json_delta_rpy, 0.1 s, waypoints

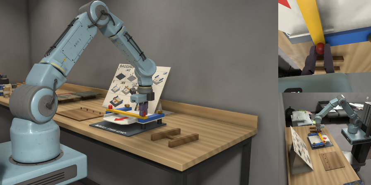R 581 11 84, 1 1 -100, 100 8 1, 18. Base. Camera -348 -861 379, 71 69 -16, 70 -71 1

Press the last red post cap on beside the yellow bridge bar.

{"arm": {"rotation": {"roll": -0.3, "pitch": 0.4, "yaw": -0.6}, "grip": 0.44}, "base": {"forward": 0.0, "left": 0.3, "turn_left": 0.0}}
